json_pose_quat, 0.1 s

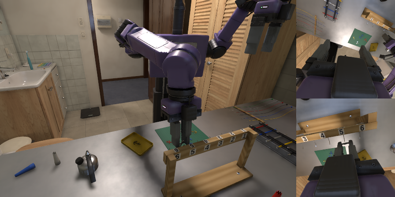R 681 -126 124, 16 5 -99, 28 -96 0, 21. L 543 137 353, 0 0 -100, 47 -88 0, 94. Camera 997 -242 406, -90 7 -43, 7 100 1
{"right": {"position": [0.681, -0.126, 0.124], "rotation": [0.013, -0.986, -0.143, -0.081], "gripper": 0.021}, "left": {"position": [0.543, 0.137, 0.353], "rotation": [0.001, 0.970, 0.244, 0.001], "gripper": 0.094}}

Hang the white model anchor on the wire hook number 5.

{"right": {"position": [0.684, -0.124, 0.121], "rotation": [0.012, -0.987, -0.139, -0.083], "gripper": 0.017}}
